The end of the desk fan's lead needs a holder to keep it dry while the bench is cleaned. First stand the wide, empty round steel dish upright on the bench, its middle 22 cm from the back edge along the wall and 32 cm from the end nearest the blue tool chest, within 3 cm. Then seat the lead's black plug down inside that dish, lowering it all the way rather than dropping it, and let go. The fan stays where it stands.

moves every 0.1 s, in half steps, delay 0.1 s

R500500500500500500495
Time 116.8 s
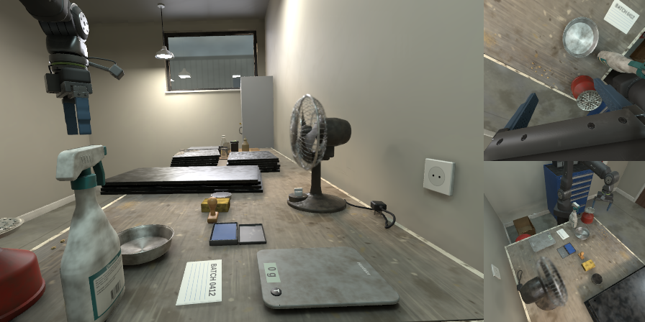C508 R408501379500600500572500431110

R504510505498500499500
R507528514497500498480
R514550526494500494500
R522566533490500489461
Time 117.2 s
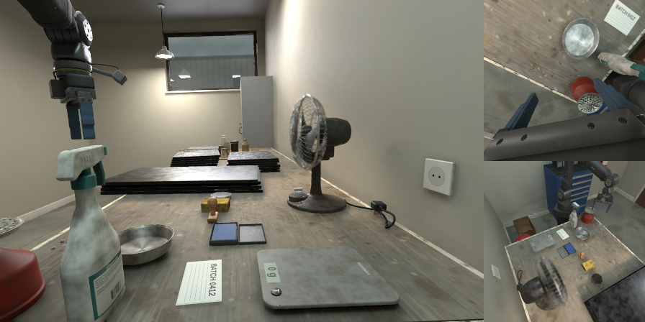C508 R409505381501600498572498431102

R525580538488500485500
R528586537486500484483
R529588533485500483500
R528590530485500483492
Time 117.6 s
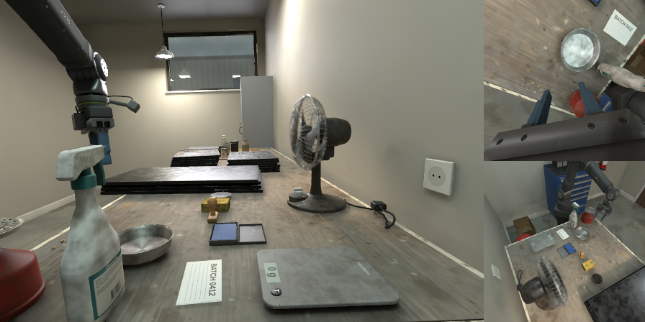C508 R415525390514598487571481432054

R528592523487500487500
R527588513490500489500
R523580505494500491500
R516562498
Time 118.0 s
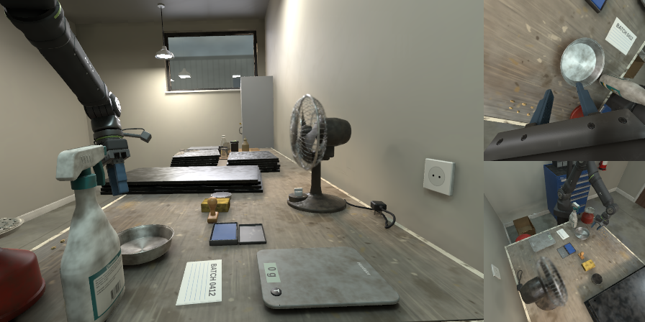C508 R421544393522595479568469434046

R509542494
R506526494
R504514498
R503508499
